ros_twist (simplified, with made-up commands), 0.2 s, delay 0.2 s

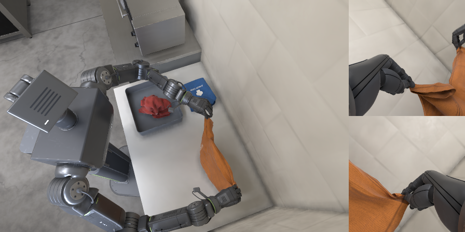R 660 -161 320, 58 31 -75, 66 36 66, 0, tips 12 47 100, 19 44 106, 3 39 105, -11 38 102, -23 40 92. L 541 131 401, 59 -30 -75, -67 33 -66, 0, tips 9 -42 102, 17 -33 102, 3 -42 107, -11 -38 102, -23 -40 92. Base. Camera 450 -215 1208, -7 39 -92, 100 6 -5

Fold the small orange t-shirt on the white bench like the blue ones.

right_twist: {linear: {x: 0.102, y: 0.043, z: 0.116}, angular: {x: 0.00, y: -0.07, z: -0.01}}
right_gripper: {position: 0.000}
right_thumb: {thumb_x: 0.000, thumb_y: 0.000, thumb_z: 0.000}
right_index: {index_x: 0.000, index_y: 0.000, index_z: 0.000}
right_middle: {middle_x: 0.000, middle_y: 0.000, middle_z: 0.000}
right_ring: {ring_x: 0.000, ring_y: 0.000, ring_z: 0.000}
right_little: {little_x: 0.000, little_y: 0.000, little_z: 0.000}
left_twist: {linear: {x: 0.104, y: 0.044, z: 0.116}, angular: {x: -0.03, y: -0.06, z: 0.10}}
left_gripper: {position: 0.000}
left_thumb: {thumb_x: -0.004, thumb_y: 0.009, thumb_z: 0.016}
left_index: {index_x: 0.000, index_y: 0.000, index_z: 0.000}
left_middle: {middle_x: 0.004, middle_y: 0.001, middle_z: -0.006}
left_ring: {ring_x: 0.000, ring_y: 0.000, ring_z: 0.000}
left_little: {little_x: 0.000, little_y: 0.000, little_z: 0.000}
cmd_vel: {linear: {x: 0.000, y: 0.000}, angular: {z: 0.00}}
